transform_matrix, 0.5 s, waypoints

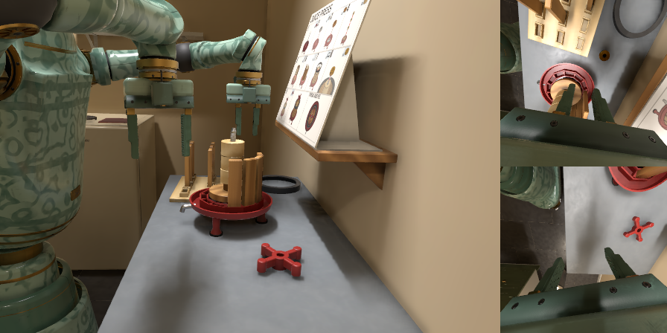R 394 -227 230, 3 -12 -99, 95 30 0, 76. L 573 89 222, 0 -1 -100, 100 0 0, 32. Base. Camera 485 -851 362, 10 96 -24, 99 -10 4
right matrix: -0.296 0.954 0.035 0.394 0.947 0.298 -0.118 -0.227 -0.123 -0.002 -0.992 0.230; gripper: 0.076
left matrix: -0.002 1.000 0.005 0.573 1.000 0.002 -0.006 0.089 -0.006 0.005 -1.000 0.222; gripper: 0.032
base: 0.000 0.000 0.000

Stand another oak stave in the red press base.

right matrix: -0.296 0.954 0.035 0.394 0.947 0.298 -0.119 -0.227 -0.124 -0.002 -0.992 0.230
left matrix: 0.064 0.998 -0.001 0.475 0.998 -0.064 -0.004 0.224 -0.004 -0.001 -1.000 0.167
